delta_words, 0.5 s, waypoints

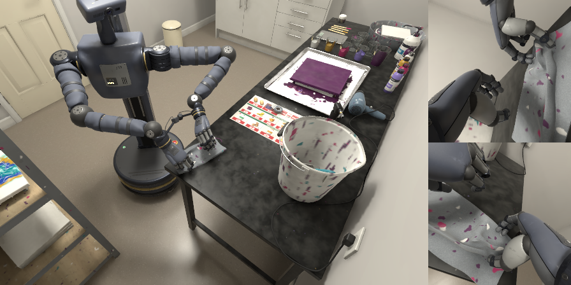R -134 881 649, 15 98 13, 75 -3 -66, 50, tips 15 14 124, 24 79 125, 7 79 125, -10 40 66, -21 39 60. L -21 829 713, 52 75 -41, 17 37 91, 36, tips 15 -21 124, 21 -72 125, 4 -72 125, -12 -73 122, -27 -75 109. Camera 898, 0 75 66, 100 0 0

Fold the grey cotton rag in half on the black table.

R right 20 near 21 tipaway 11 cw 2 tipright 13 open 1t500500500i500500500m500500500r500500500l500500499 L close 1t500500500i500499500r500500500l500500500
